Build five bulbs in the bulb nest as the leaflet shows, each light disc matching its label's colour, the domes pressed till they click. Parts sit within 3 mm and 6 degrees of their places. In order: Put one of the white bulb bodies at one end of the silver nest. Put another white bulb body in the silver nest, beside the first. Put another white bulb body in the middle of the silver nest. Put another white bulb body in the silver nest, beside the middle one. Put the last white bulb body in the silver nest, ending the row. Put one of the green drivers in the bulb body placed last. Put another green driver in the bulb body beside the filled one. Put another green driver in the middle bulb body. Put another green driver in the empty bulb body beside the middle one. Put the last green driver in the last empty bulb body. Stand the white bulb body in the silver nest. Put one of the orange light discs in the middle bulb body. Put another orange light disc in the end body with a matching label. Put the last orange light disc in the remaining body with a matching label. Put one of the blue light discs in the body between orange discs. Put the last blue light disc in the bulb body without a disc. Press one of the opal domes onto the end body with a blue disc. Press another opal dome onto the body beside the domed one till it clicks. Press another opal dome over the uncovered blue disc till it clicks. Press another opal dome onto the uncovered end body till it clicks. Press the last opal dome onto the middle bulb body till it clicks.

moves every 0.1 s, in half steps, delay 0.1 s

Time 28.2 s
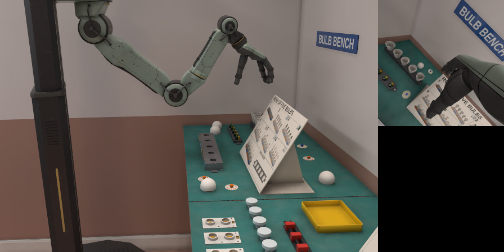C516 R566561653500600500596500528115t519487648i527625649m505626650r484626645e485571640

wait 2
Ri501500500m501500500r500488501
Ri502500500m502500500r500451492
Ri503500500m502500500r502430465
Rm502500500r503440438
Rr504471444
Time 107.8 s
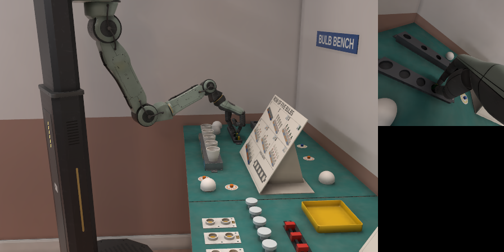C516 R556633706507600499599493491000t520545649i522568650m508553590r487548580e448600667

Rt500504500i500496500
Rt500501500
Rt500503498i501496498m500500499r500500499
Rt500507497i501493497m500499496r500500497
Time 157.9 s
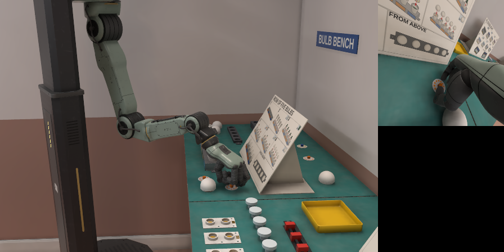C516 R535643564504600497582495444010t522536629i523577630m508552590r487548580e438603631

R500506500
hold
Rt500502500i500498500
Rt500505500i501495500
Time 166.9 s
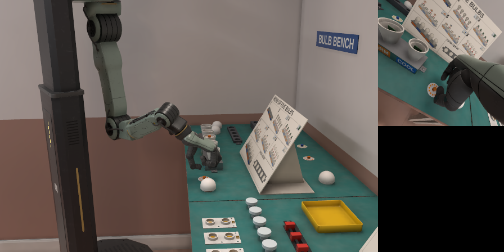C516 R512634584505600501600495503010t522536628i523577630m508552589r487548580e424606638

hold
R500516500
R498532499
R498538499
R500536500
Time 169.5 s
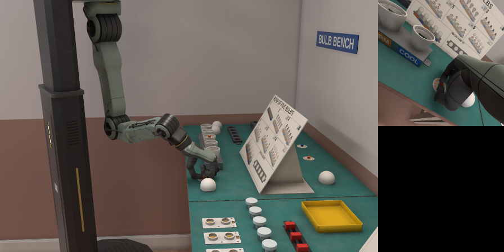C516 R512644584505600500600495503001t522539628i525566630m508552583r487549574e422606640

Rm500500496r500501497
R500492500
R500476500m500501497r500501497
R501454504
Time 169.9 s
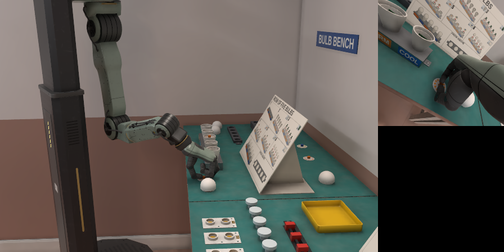C516 R512644584505600500600495503001t522539628i525566630m508552578r487549570e422606640

R500428513
R501416526m500501499r500502499
R503416546499500502500
R507428566
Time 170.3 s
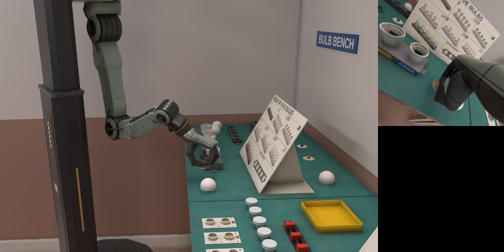C516 R512630587506600500600494503001t522539628i525566630m508553576r487551568e424606639

R506448585501500503500
R509468596
R508484603
R508494603502498501500
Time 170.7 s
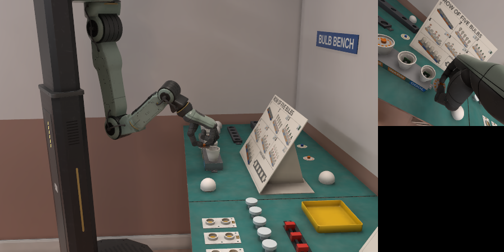C516 R513617604504600499600496502001t522539628i525566630m508554575r487552567e422607643

R508498604
R508498603501500503500
R507498602
R508500603
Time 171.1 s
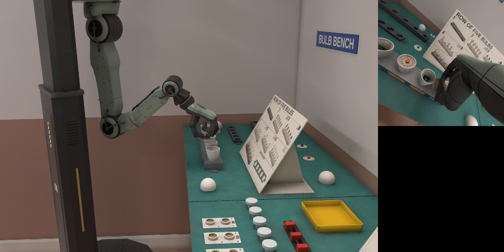C516 R515616627503600499600497502001t522539628i525566630m508554575r487552567e417607648

R508500603
R508498604502498501500
R508498603
R508498603504500501500
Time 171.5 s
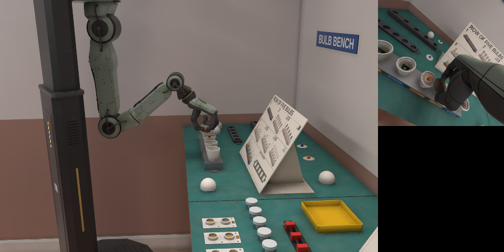C516 R517616650502600499600498503001t522539628i525566630m508554575r487552567e414607649

R508498603
R508498603502498501500
R508498603
R508496603502500501500
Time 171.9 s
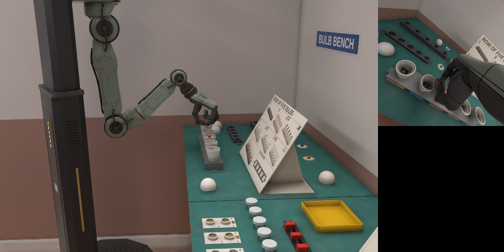C516 R518616673501600499600499503001t522539628i525566630m508554575r487552567e419607650

R507498600501500503500
R507506583
R504518554
R501520526
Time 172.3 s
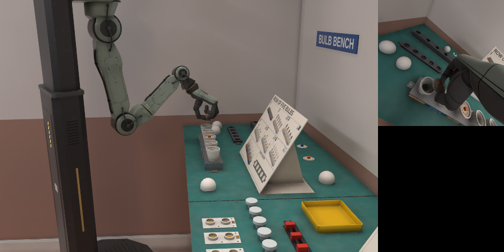C516 R520616694500600499600500503001t522539628i525566630m508554575r487552567e426606656

R499510508
hold
hold
hold
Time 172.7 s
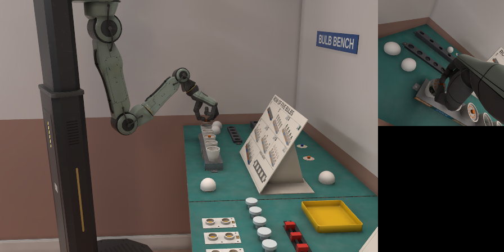C516 R520619698500600500600500503001t522539628i525566630m508554575r487552567e426606656

R500516500
R500528500t502506498i501494498
R500528500
R500518500
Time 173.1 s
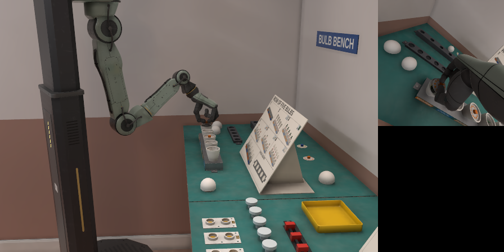C516 R520622698500600500600500503001t522539628i525566630m508554575r487552567e425606655

R500510500
hold
hold
hold
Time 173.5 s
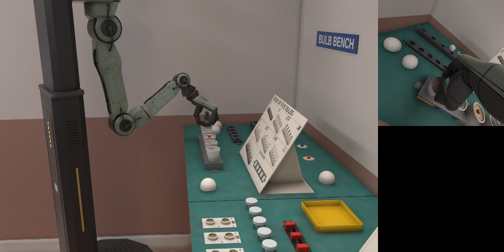C516 R520625698500600500600500503001t522539628i525566631m508554575r487552567e423607655

Rt501503499i501497499
Rt499500500i500499500
Rt500499500i500501500
hold
Rt501499499i500501499
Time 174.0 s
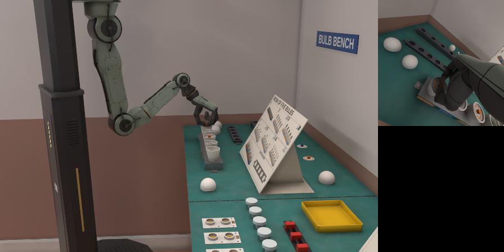C516 R520625698500600500600500503003t522538629i525566632m508554575r487552567e423607655

Ri500501500
Rt500495500i499505499m500500501r500500501
Ri499508499m500499506r500498505
Rt500498501m500499507r500499506
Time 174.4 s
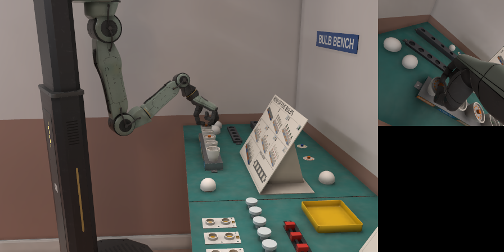C516 R520625698500600500600500503006t522536628i524569631m508554576r487552568e423607655

Rt500502500i500503500m500500507r500499506
Rt500503500m500500507r500499506
Rt500503500m500500506r500498505
Rt500503500m500499505r500498505
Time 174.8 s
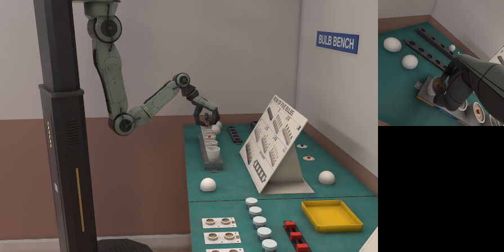C516 R520625698500600500600500503010t522535629i524575630m508553584r487550575e423607655

Rt500502500
Ri499500501
R503488497500502500500t500498500i499503501
R508464490500506500500
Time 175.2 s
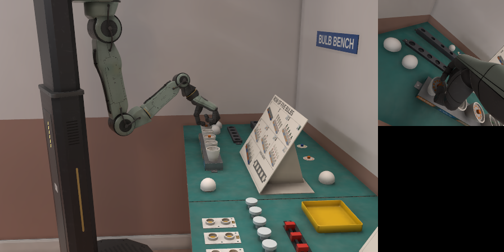C516 R520625698500600500600500503007t522538629i524575630m508552589r487548580e423607655

R522452474500514500500i500502500
R543456449500526500500
R559460434498532499500i500500499
R562462431498534499500
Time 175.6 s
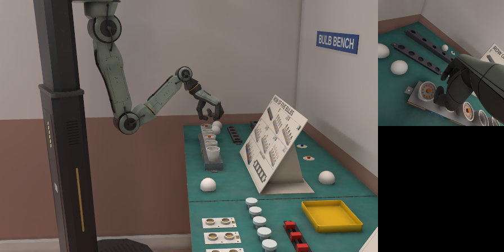C516 R525616692501600500600500491010t522536629i523577631m508552589r487548580e430606657

R552474442498530499500
R535498459498520499500
R519510477498510499500
hold
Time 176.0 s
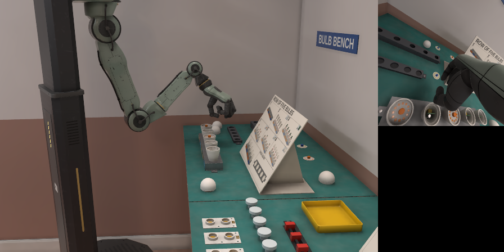C516 R537611679500600500596500471010t522535629i523577630m508552589r487548580e440603659

hold
hold
R500496500
R500482500e498482499
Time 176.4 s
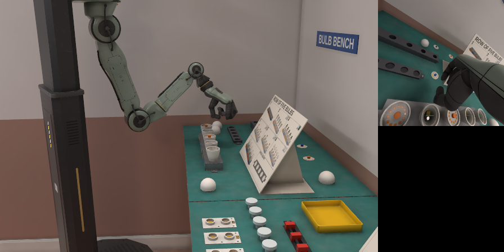C516 R537612678501600499595499469010t522535629i523577630m508552589r487548580e440603659

R500466500e498464499
R500454500e500456500
R498452499e502458501
R500454500e502458501
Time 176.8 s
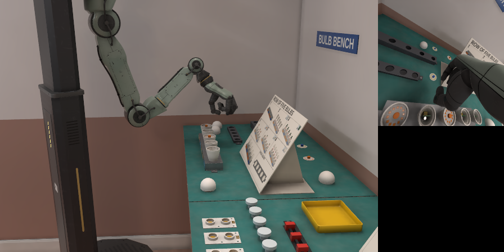C516 R537605678501600499595499469010t522535629i523577630m508552589r487548580e440597659

R500464500e496460499
R500480500e494472498
hold
hold
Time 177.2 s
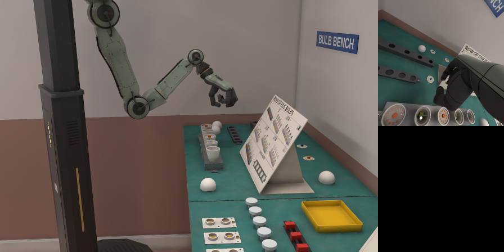C516 R537597678501600499595499469010t522535629i523577630m508552589r487548580e440589659

hold
hold
hold
B503500500
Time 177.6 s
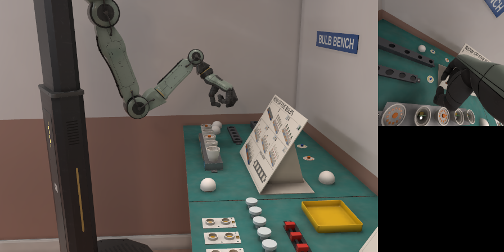C516 R537597678501600499595499469010t522535629i523577630m508552589r487548580e440589659

B511500500
B521500500
B531500500
B540500500
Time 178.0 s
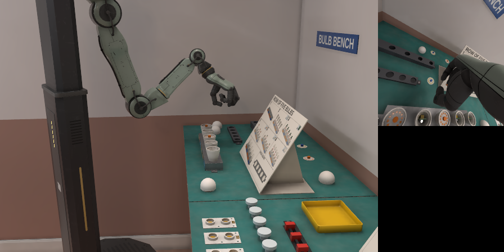C516 R541597680501600499595499469010t522535629i523577630m508552589r487548580e444589661

B547500500
B552500500
B556500500
B558500500
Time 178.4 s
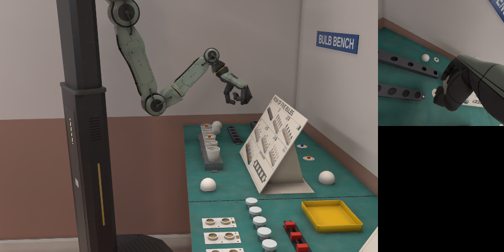C516 R558597691501600499595499469010t522535629i523577630m508552589r487548580e461589672

B557500500
B555500500
B551500500
B545500500
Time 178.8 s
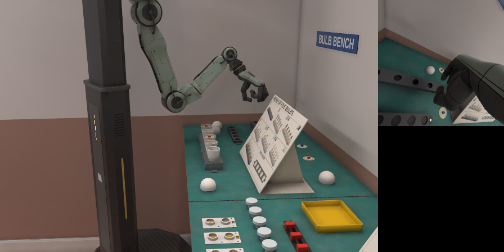C516 R580597704501600499595499469010t522535629i523577630m508552589r487548580e483589685

B537500500
B528500500
B518500500
hold
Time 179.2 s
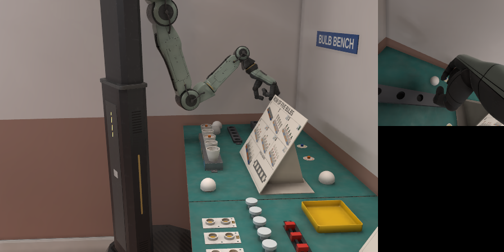C516 R595598713500600499595499469010t522535629i523577630m508552589r487548580e497589694

hold
hold
hold
hold
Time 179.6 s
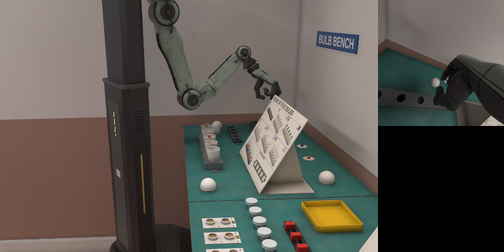C516 R596597713501600499595499469010t522535629i523577630m508552589r487548580e499589694

R511512476500506500500
R519522447500512500500
R525530424500520500500
R532534409499526497500
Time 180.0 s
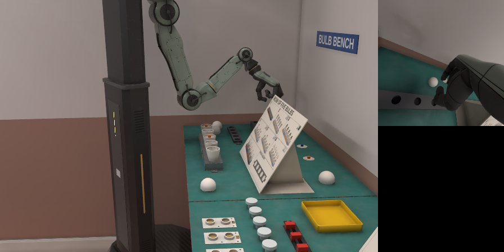C516 R598600708500600499594499465010t522535629i523577630m508552589r487548580e499589693

R534540404499532497500
R533540406499536497500
R532538408496538499500
R532536409496538499500
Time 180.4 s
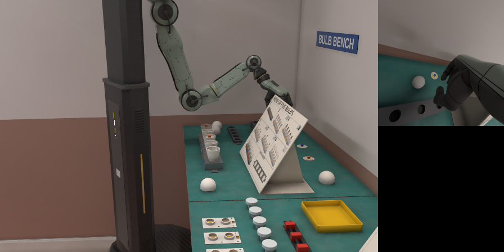C516 R605608688501600499583499445010t522535629i523577630m508552589r487548580e500589689

R533536412497538497500
R532536414497538497500
R531534411497538497500
R532534409497538497500
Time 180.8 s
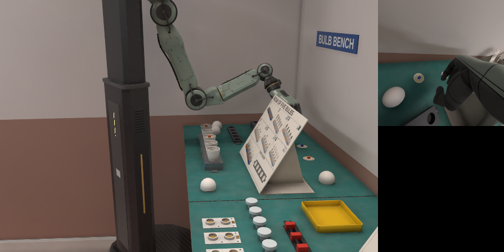C516 R612616668501600498564498423010t522535629i523577630m508552589r487548580e507586686

R534536408497538497500
R535538406496536499500
R534538404496532499500
R532538409499530497500
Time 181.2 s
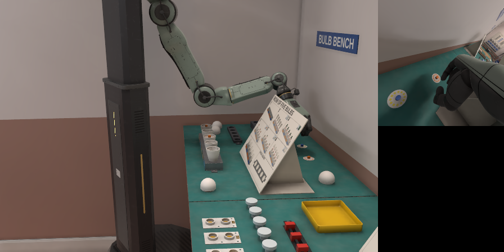C516 R620625647501600496540496408010t522535629i523577630m508552589r487548580e518582682

R523538436499522497500
R514536465497512497500
R505522485
R501506498498502499500
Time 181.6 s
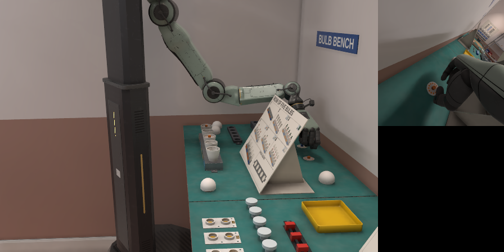C516 R625634632501600496524495403010t522535629i523577630m508552589r487548580e527576676

hold
hold
hold
hold
